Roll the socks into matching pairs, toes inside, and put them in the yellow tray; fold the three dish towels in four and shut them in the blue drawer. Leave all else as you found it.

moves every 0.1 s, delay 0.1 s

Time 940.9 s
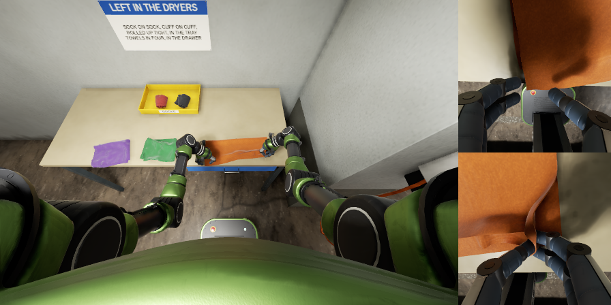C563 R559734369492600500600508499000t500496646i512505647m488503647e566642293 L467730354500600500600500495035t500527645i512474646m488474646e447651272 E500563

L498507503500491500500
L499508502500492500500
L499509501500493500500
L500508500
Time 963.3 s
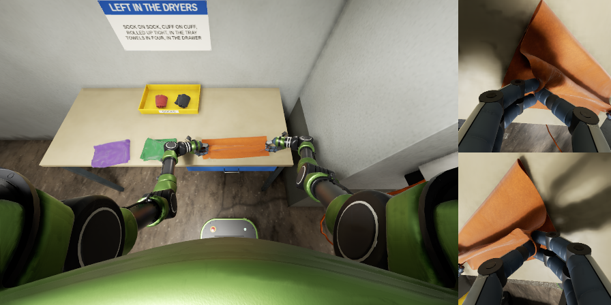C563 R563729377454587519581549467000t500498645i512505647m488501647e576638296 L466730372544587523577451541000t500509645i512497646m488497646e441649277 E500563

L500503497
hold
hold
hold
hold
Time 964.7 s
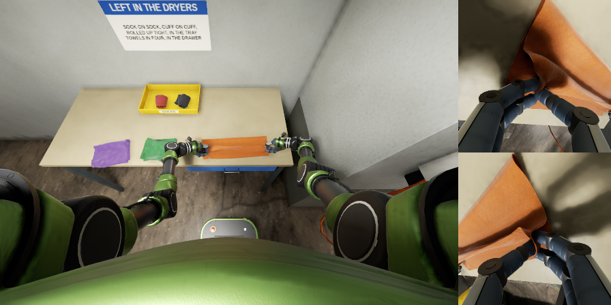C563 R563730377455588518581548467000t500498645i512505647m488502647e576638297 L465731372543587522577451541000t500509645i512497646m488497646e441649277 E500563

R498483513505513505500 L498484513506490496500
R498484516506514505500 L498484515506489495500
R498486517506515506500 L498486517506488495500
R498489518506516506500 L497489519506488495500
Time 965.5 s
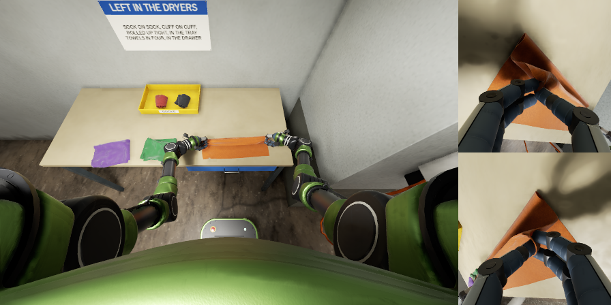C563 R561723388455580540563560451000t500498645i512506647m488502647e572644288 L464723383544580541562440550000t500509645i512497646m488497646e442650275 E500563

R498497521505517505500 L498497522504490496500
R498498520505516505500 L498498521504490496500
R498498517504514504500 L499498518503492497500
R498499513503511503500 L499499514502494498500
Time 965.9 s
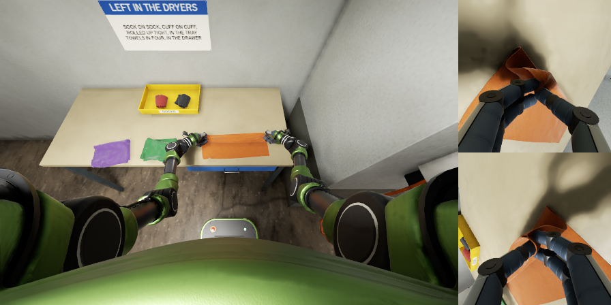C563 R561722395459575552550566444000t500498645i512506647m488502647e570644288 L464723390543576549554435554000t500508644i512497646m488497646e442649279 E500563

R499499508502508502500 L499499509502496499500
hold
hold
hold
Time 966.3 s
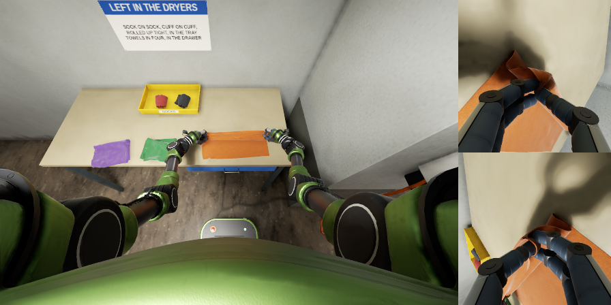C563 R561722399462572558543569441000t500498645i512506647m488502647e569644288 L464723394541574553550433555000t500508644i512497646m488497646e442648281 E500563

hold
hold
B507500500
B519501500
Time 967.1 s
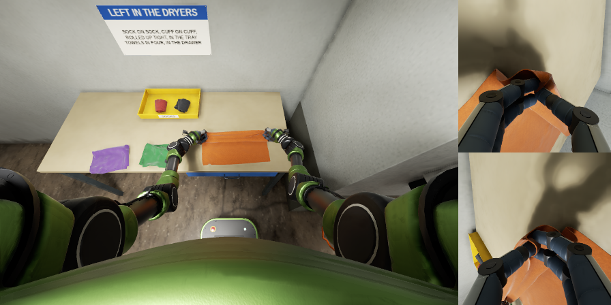C563 R558727402462572558543569442000t500498645i512506647m488502647e568649291 L462727397541574553549433556000t500508644i512497646m488497646e441652282 E500563

B526501500
B513501500
hold
hold
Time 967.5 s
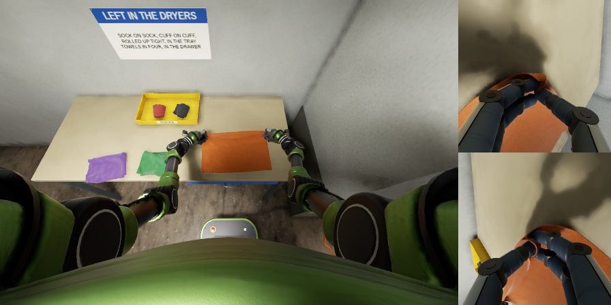C563 R557723395462573557543569441000t500498645i512506647m488502647e566645283 L460723389541574553549433556000t500508644i512497646m488497646e439648275 E500563

hold
hold
hold
hold
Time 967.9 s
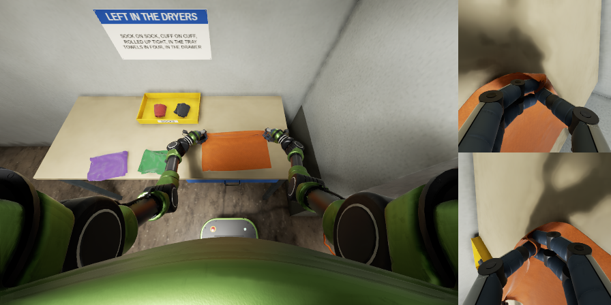C563 R559724397462572558542569442000t500498645i512506647m488502647e568646287 L462724392541574553549433555000t500508644i512497646m488497646e441649279 E500563

hold
hold
hold
hold
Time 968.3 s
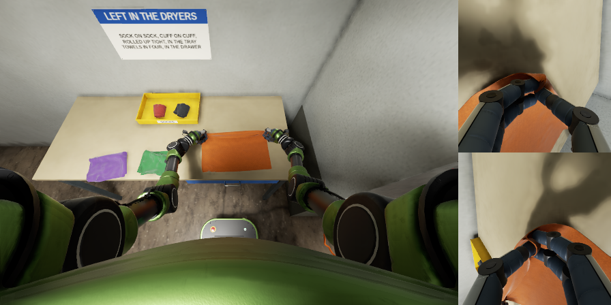C563 R555722391463572558542569441000t500498645i512506647m488502647e563644280 L458723386541574553550433555000t500508644i512497646m488497646e436648274 E500563

hold
hold
hold
hold
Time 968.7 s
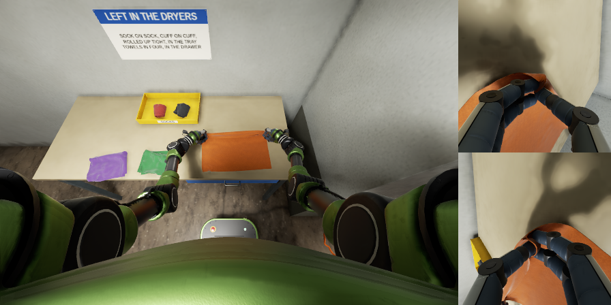C563 R555723392463572558542569441000t500498645i512506647m488502647e563644281 L458723387541574553550433555000t500508644i512497646m488497646e436648275 E500563

hold
R500499494 L500499494
R500500491500499500500 L500500491
R501501486500498500500 L500501486
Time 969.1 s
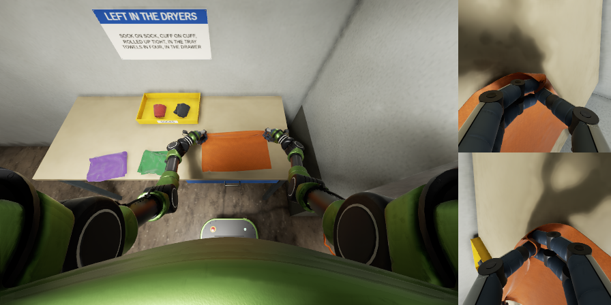C563 R555722391463572558542569441000t500498645i512506647m488502647e563644281 L458723387541574553550433555000t500508644i512497646m488497646e436648274 E500563

R501502482499497499500 L500502483
R501502479499496499500 L501502479
R502503477499496499500 L501503476
R502503475499496499500 L501503475
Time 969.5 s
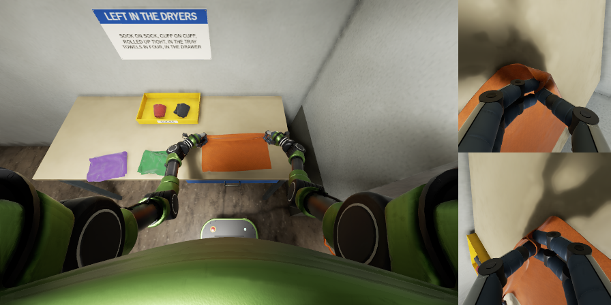C563 R556723386462573557544568442000t500498645i512506647m488502647e563646276 L458723382541574553550433555000t500508644i512497646m488497646e437649269 E500563

R502503475500496499500 L501504474
R501504475499496499500 L501504475
R501504475499495499500 L501503475
R501504475498494499500 L501504475499502500500
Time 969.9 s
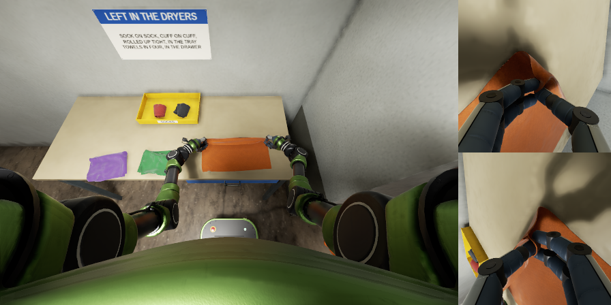C563 R556725379460574554548567444000t500498645i512506647m488502647e562648271 L459725374541574553550433555000t500508644i512497646m488497646e438651262 E500563

R502504475497493498500 L501504475498504501500
R502504475497492498500 L502504475497506502500
R502504476496492497500 L502504475496507502500
R502504476496491497500 L502504476496507502500
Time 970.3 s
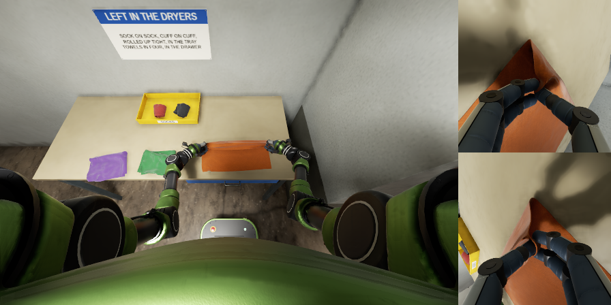C563 R556726371457576549553565446000t500498645i512506647m488502647e561650267 L459726367542576549553435555000t500508644i512497646m488497646e438653256 E500563

R502504475496491497500 L501505475495507503500
R502504476496491497500 L501505475496507503500
R502504476496491497500 L501504475496507503500
R502504477496492498500 L502504476496507502500
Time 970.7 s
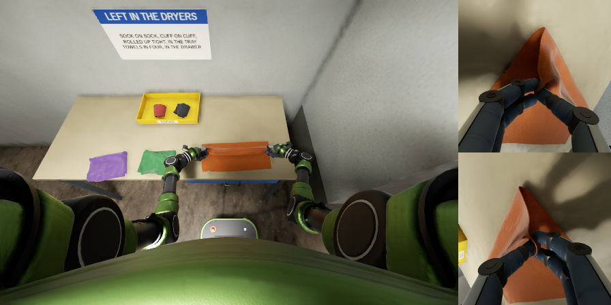C563 R557728364456579542560561448000t500498645i512506647m488502647e561650264 L460728359544579543559439553000t500508645i512497646m488497646e439653252 E500563

R502504478496492498500 L502504478496506502500
R501504481496493498500 L502503482497505502500
R501503485497494498500 L501503485497504502500
hold
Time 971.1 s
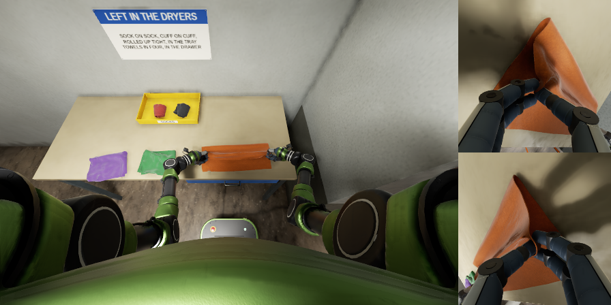C563 R557729358454582535565558451000t500498645i512506647m488502647e561651262 L460729353544582537563442552000t500509645i512497646m488497646e439653248 E500563

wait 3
R500499499
L500500499
hold
R500500498 L500500498
R500500496
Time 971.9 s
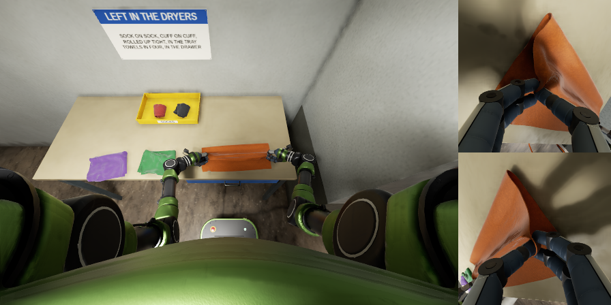C563 R558730356454583533567556452000t500498645i512505647m488502647e561651262 L460730351544583535565444551000t500509645i512497646m488497646e439653247 E500563

R500500493500501500500 L500500496500499500500
R500500491 L500500495500498500500
R500500489500502500500 L500501494500497500500
R500501487500502500500 L500501493500496500500
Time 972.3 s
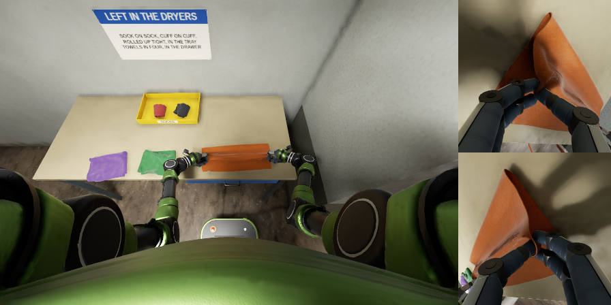C563 R558730354454583533567556451000t500498645i512506647m488502647e561651260 L460730350544583535564444552000t500509645i512497646m488497646e440654247 E500563

R500501486500502500500 L500501493500496500500
R500501486500502500500 L500501493500496500500
R501501486500502500500 L500501493501496500500
R501501487500502500500 L500501493501496500500
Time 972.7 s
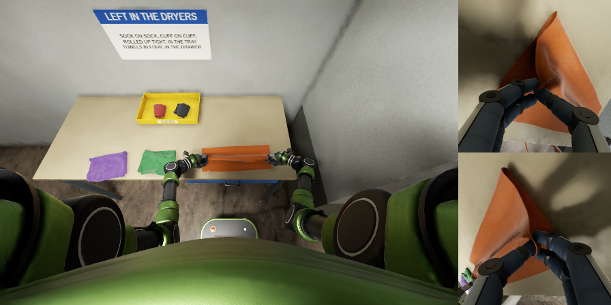C563 R558730351455583534566556450000t500498645i512506647m488502647e559652256 L460730349542583537562444555000t500509645i512497646m488497646e440654244 E500563

R501501488 L500501493500496500500
R500501490 L500500495500497500500
R500500492500501500500 L500500496
hold
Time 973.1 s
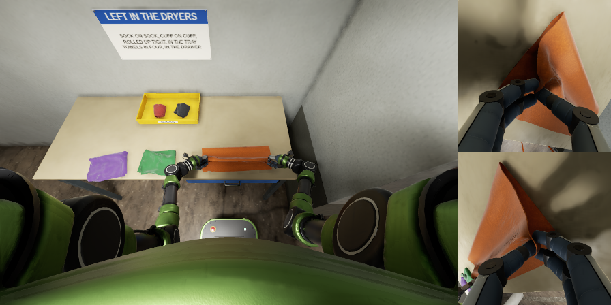C563 R558731347455583535565556449000t500498645i512506647m488502647e557653253 L460731347541583539560444557000t500509645i512497646m488497646e441654241 E500563

hold
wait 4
R500500500
hold
hold
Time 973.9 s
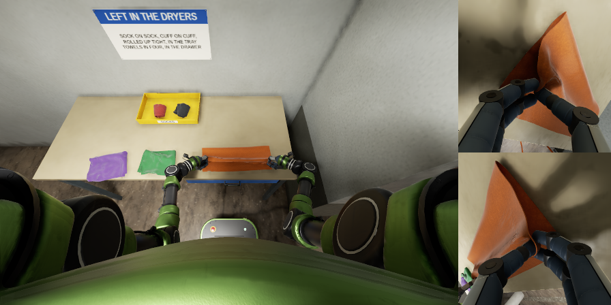C563 R558731346456583535564556448000t500498645i512506647m488502647e557653252 L460731347541583539560444557000t500509645i512497646m488497646e441654240 E500563

R500500499
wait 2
R500498500500497499500 L499498500500502501500
R500496502499494498500 L499496502499506502500
R500493505498490496500 L499493504498510503500
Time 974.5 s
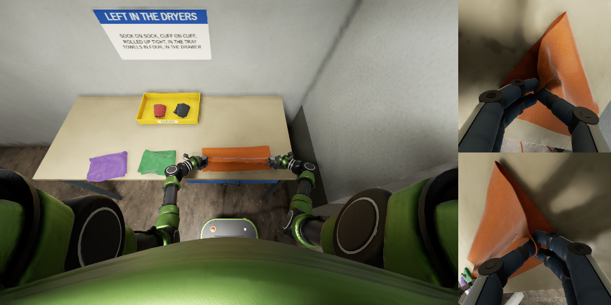C563 R558731346456583534565556449000t500498645i512506647m488502647e557653253 L460731347541583539560444557000t500509645i512497646m488497646e441654241 E500563

R500492506498486495500 L499492505497514504500
R500491508497483494500 L499491506496517505500
R500491507497481494500 L499491506496519506500
R500491507497480493500 L499492505496520506500
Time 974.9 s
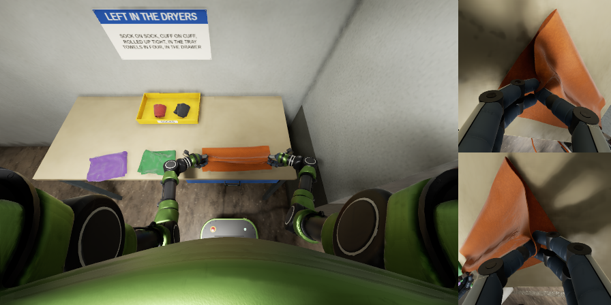C563 R558729348456585528573552456000t500498645i512505647m488502647e559652257 L460729348542585532569447550000t500509645i512497646m488497646e440654245 E500563

R499492505497480493500 L499493504496520507500
R499494503498480493500 L499495502497520507500
R500496502499481493500 L499496501498520507500
R500497501501481493500t500522487m500480489 L500498500500520507500
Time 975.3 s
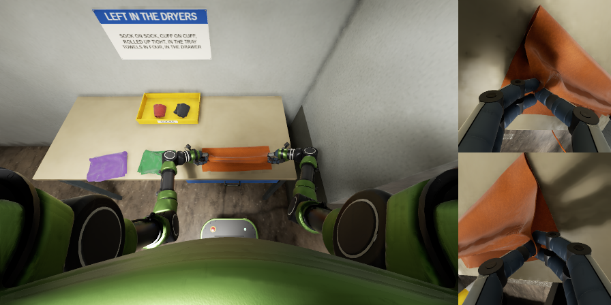C563 R558727350458590514585545473000t500499645i512505647m488502647e563649267 L460727349541589518583455534000t500509645i512497646m488497646e438653255 E500563

R500498500502481493500 L500498500501520507500
R500499499503481493500 L500498500502521507500
R499499499503481494500 L500499499503521506500
R499499498503481494500 L500499499503521506500
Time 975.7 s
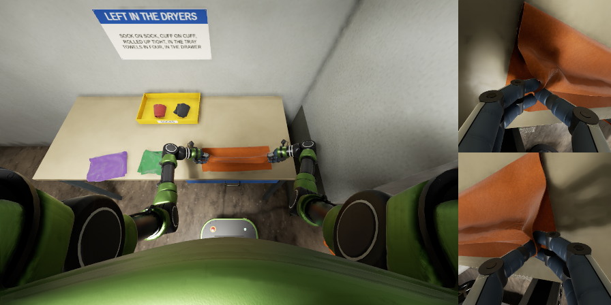C563 R558727350462592509592539490000t500499645i512505647m488502647e564648270 L460727349538592511590461517000t500509645i512497646m488497646e437652260 E500563

R499499498503482494500 L500499498503520506500
R500498498504482493500 L500499498503519507500
R500499498503483494500 L501499497503518506500
R500499497503486495500 L501499497502516505500
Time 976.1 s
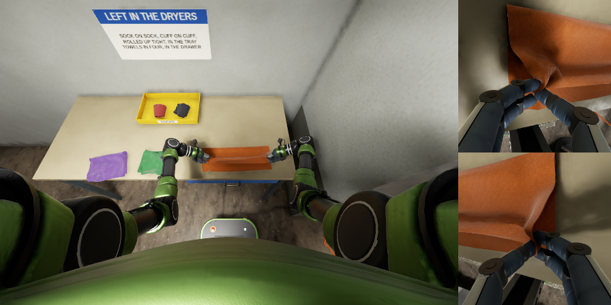C563 R558727349467594505594533509000t500499645i512505647m488502648e564647274 L460727349533594507594467496000t500509645i512497646m488497646e437651265 E500563

R500499497502489496500 L500499497502512504500
L500499498501508503500
R500499499501496498500
hold
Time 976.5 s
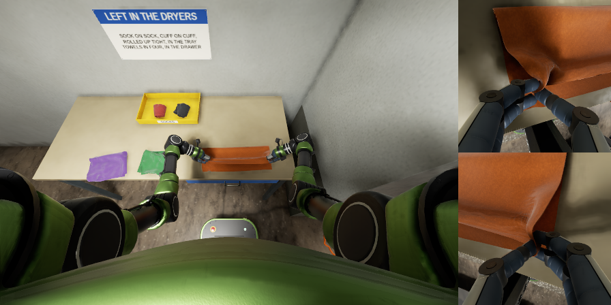C563 R558727349471596503593528523000t500499645i512505647m488502648e563646275 L460727348530595504594472481000t500509645i512497646m488497646e437650268 E500563

hold
hold
hold
hold
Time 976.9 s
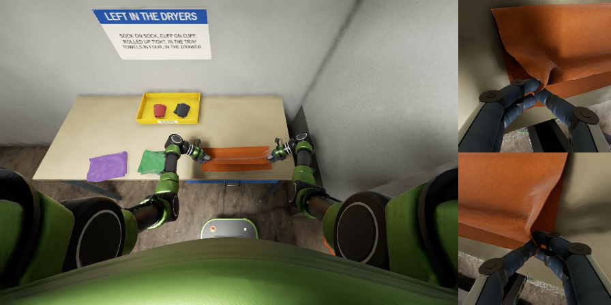C563 R558727349472596503593527524000t500499644i512505647m488502648e563646276 L460727348529596504594472480000t500509645i512497646m488497646e437650268 E500563

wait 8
R500499498 L500500497
R500500497 L500501496
R500502495 L500502494
R500504494 L500503493
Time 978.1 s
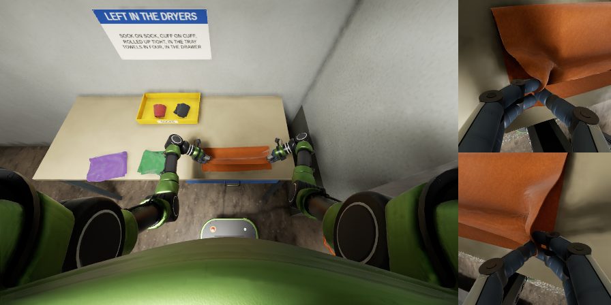C563 R558727349472596503593527524000t500499644i512505647m488503648e563646275 L460727348529596504594472480000t500509645i512497646m488497646e437650268 E500563

R500505493 L500504492
R500505492 L500505491
R501506492 L500506490
R501506492 L500507490
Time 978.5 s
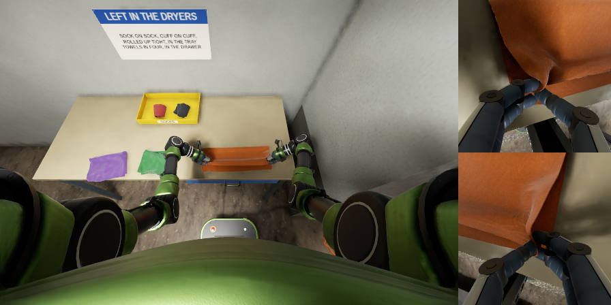C563 R558729347472596503593527524000t500499644i512505647m488503648e563647274 L460728346529596504594472480000t500509645i512497646m488497646e437650266 E500563

R501507493 L500507491
R500507493 L500507492
R500507493 L500507492
R500507494 L500507492
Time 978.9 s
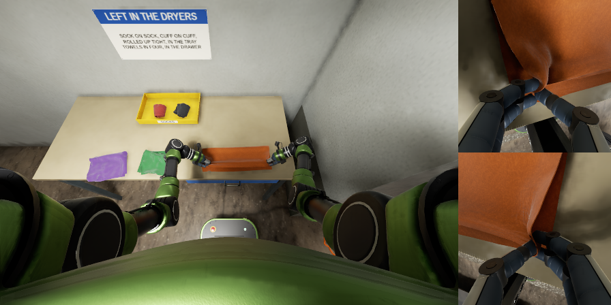C563 R559731345472596503593527524000t500499644i512505647m488503648e563647273 L461731343529596504594472480000t500509645i512497646m488497646e438651264 E500563

R500506495 L500506493
R500504496 L500505495
R500502497
hold
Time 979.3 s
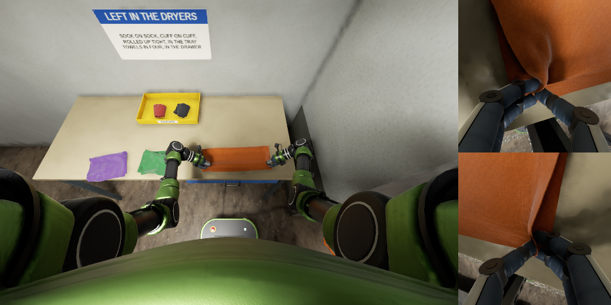C563 R559733344472596503593527524000t500499644i512505647m488503648e563647273 L461733341529596504594472480000t500509645i512497646m488497646e438651263 E500563

R500501498
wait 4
Rt500515491i500487493m500487492 Lt500484491i500510494m500511493
Rt500495498i500504497m500506498 L500499499t500501498i500493499m500494499
R500500499t500481500i500515499m500520499 Lt500517501i500482501m500483500
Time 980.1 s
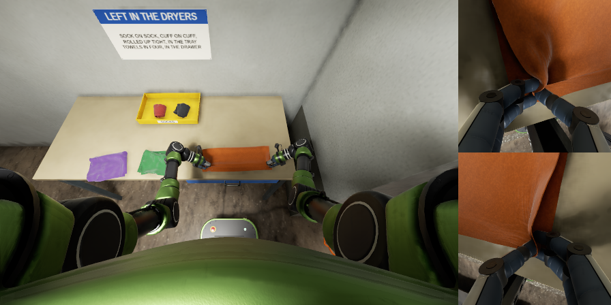C563 R559733344472596503593527524000t500499644i512506647m488503647e563647273 L461733341529596504594472480000t500508644i512497646m488496646e438651263 E500563

Rt500474502i500520500m500527501 Lt500522502i500475501m500476501
Rt500471502i500521500m500526499 Lt500521502i500478501m500478501
Rt500484501i500513501m500513500 Lt500510500i500487500m500487500
Rt500493500i500506500 Lt500503500i500495500
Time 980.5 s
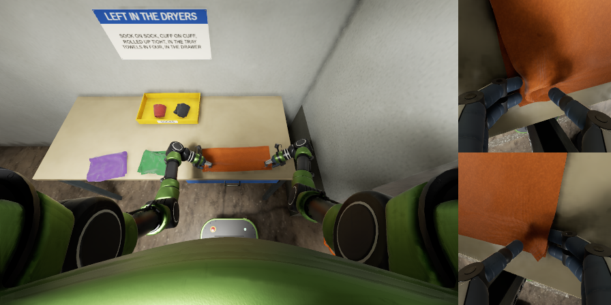C563 R559733343472596503593527524037t500473645i512526646m488528647e563647273 L461733341529596504594472480038t500529646i512474646m488474647e438651263 E500563

Lm500498500
Rt500501500m500499500 L500499499
hold
R500498498 L500498498
hold
R501498497 L499498498
L498498498
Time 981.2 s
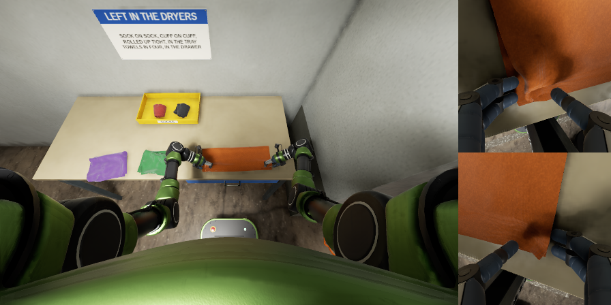C563 R559733343472596503593527524042t500470645i512529646m488529646e563647273 L461733341529596504594472480042t500530646i512471646m488471646e438651263 E500563

R502498498 L497498498
R503498498 L496499497
R504498498 L495499497
R505498497 L494499497
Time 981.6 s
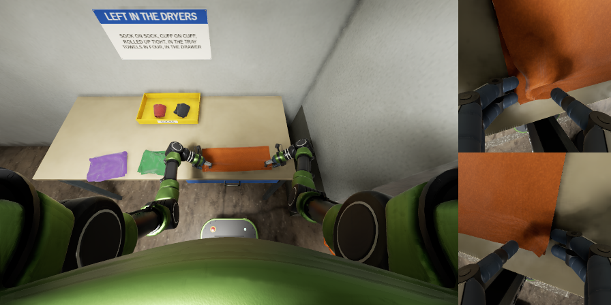C563 R559733343472596503593527524042t500470645i512529646m488529646e563648272 L460733341529596504594472480042t500530646i512471646m488471646e438651262 E500563

R506498497 L493498498
R507498497 L493498498
R508499497 L492498498
R509499498 L491499497
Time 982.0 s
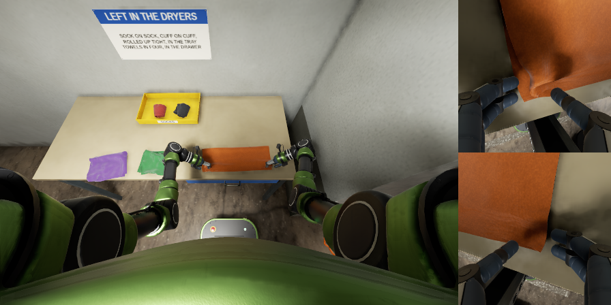C563 R561732342472596503593527524042t500470645i512529646m488529646e564648272 L458732340529596504594472480042t500530646i512471646m488471646e437651262 E500563

R510499498 L490499497
R510498498 L489499497
R511498497 L488498498
R512498497 L487498498
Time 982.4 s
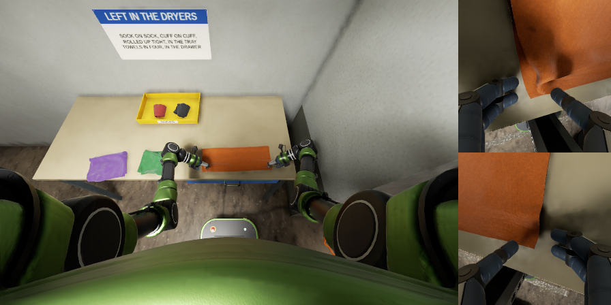C563 R564732342471596503593527524042t500470645i512529646m488529646e565647272 L455732340529596504594472480042t500530646i512471646m488471646e437651262 E500563

R513498497 L487498498
R514498498 L486498497
R511498498 L488499498
hold
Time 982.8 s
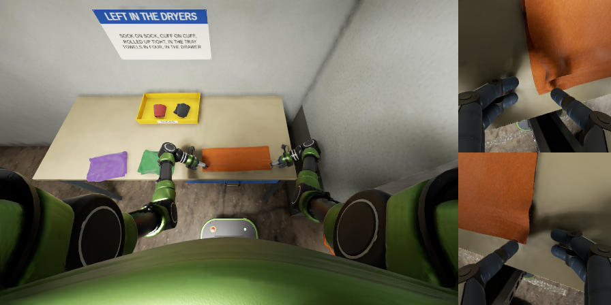C563 R568732341472596503593527524042t500470645i512529646m488529646e566647273 L451732339529596504594472480042t500530646i512471646m488471646e436651262 E500563

hold
hold
hold
R501492496498500502500t500498500i500502500m500502500 L501494496500502499500
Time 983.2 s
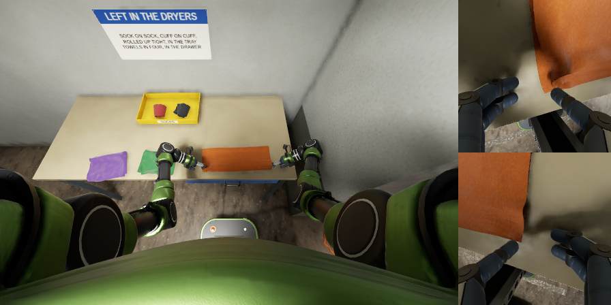C563 R570732341472596503593527524042t500470645i512529646m488529646e567647273 L450732339529596504594472480042t500530646i512471646m488471646e436651262 E500563

R502485492496500503500 L501488494499504498500
R504477490495500503500 L499481492499505497500
R504473490 L495476492499504498500
R505472493500500500500 L489472493500501500500
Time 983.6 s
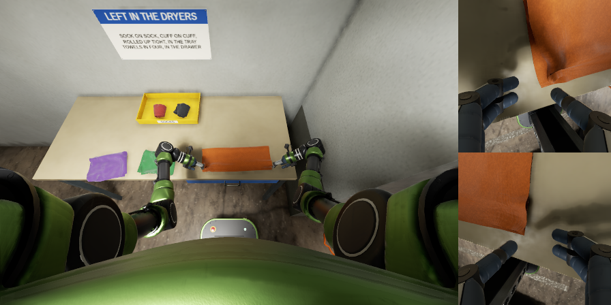C563 R571727339469595500593530523045t500468645i512531646m488531646e567647273 L450728338531595502593470477042t500530646i512471646m488471646e436651261 E500563

R503474497504499498500 L484471496501497501500
R498480503508495496500 L482475496501493503500
R491488507510491494500 L482480497500491503500
R485495511511486493500 L485487496499491503500
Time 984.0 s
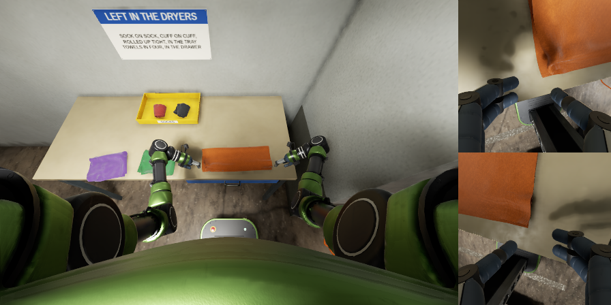C563 R571720339471596503593527526046t500468645i512531646m488531646e565649268 L445720337529595504594472480042t500530646i512471646m488471646e436652258 E500563

R480500512512484492500 L487492496498492503500
R477503513512482493500 L489496496498493503500
R476504512512481493500 L490497495498493503500
R475504511511480493500 L491498494498493502500
